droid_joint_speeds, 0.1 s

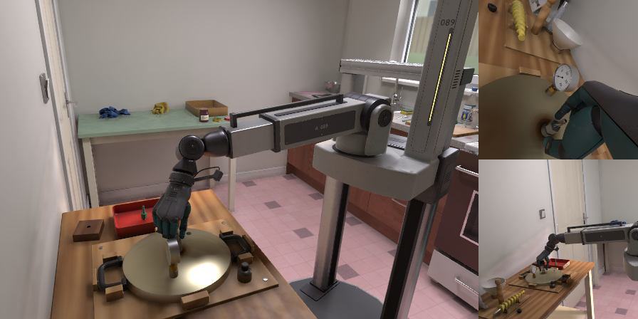R joints 17 84 112 30 -61 -57, 700 -101 932, 0 -1 -100, 86 51 -1, 14, tips 15 25 122, 15 71 123, 6 36 87, -8 31 78, -18 32 70. Torso joints 694. Base. Camera 1066 520 1413, -63 -69 -35, -75 67 3

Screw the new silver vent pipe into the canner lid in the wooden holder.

[0.07, 0.04, 0.211, 0.28, -1.21, -1.66, 0.86, 0.000, 0.000, 0.000, 0.000, 0.000, 0.000, 0.000, 0.000, 0.000, 0.000, 0.000, 0.000, 0.000, 0.000, 0.000, 0.000, 0.000, 0.000, 0.00]
